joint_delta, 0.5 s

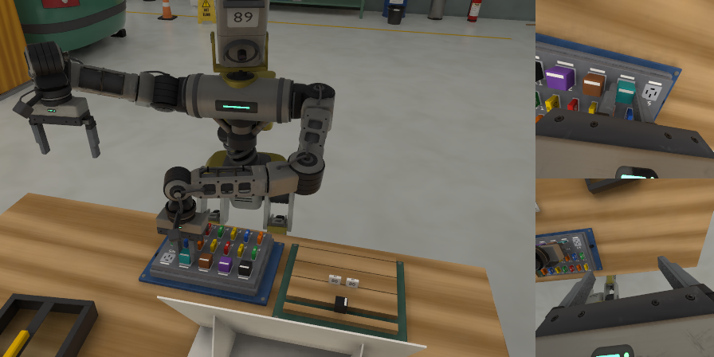R joints 128 62 -100 97 -69 111 -143, 399 -329 315, 0 0 -100, 0 -100 0, 110. L joints 80 0 -85 75 78 -91 68, 438 -72 62, 1 0 -100, -11 -99 0, 27. Torso joints 426. Base. Camera 1177 208 790, -83 -9 -55, -12 99 1

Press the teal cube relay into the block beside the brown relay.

R501499500499501501500500 L496500499500497501500514 T499 B500500500
